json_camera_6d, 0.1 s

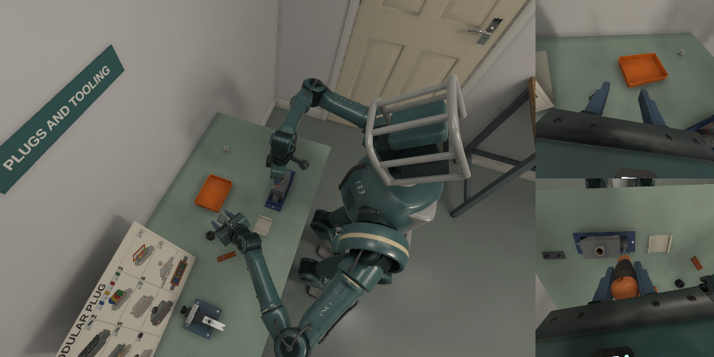R 37 -5 1035, -3 51 86, -17 84 -51, 33. L -172 148 1038, -55 -25 80, 75 -57 34, 50. Base. Camera 1096, 2 -51 -86
{"right": {"position": [0.037, -0.005, 1.035], "rotation": [0.986, 0.158, -0.058, -0.166, 0.845, -0.509], "gripper": 0.033}, "left": {"position": [-0.172, 0.148, 1.038], "rotation": [-0.374, -0.781, -0.500, 0.747, -0.573, 0.337], "gripper": 0.050}, "base": [0.000, 0.000, 0.000]}

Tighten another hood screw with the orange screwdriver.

{"right": {"position": [0.037, -0.002, 1.040], "rotation": [0.984, 0.167, -0.066, -0.177, 0.843, -0.508], "gripper": 0.000}, "left": {"position": [-0.172, 0.148, 1.038], "rotation": [-0.374, -0.781, -0.500, 0.747, -0.573, 0.337], "gripper": 0.051}, "base": [0.000, 0.000, 0.000]}
